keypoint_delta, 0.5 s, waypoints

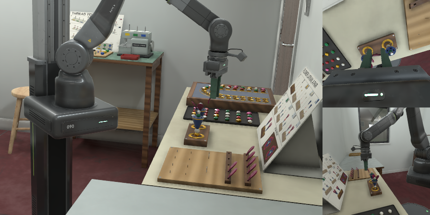R 208 381 1567, 0 100 0, -41 0 -91, 23. Base. Camera 538, 2 27 96, 100 -6 0

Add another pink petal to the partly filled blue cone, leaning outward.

R493528555497500494498499505 B500500500
